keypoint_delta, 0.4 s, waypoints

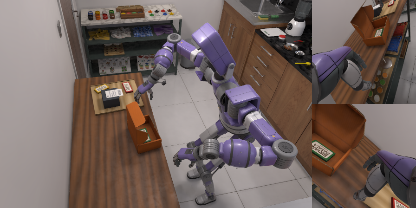R -49 1063 1199, 0 100 0, -93 0 -37, 74, tips 15 2 124, 21 91 125, 3 91 125, -12 92 121. L 168 1038 703, 0 100 0, 89 0 -45, 40, tips 15 -19 124, 21 -74 126, 4 -75 126, -13 -75 122. Base. Camera 2030, 2 67 74, 100 -2 0

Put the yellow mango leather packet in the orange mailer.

R500500500505500502497500499t500499500i500500500m500500500r500499500 L500500500t500500500i500500500m500500500 B495467529
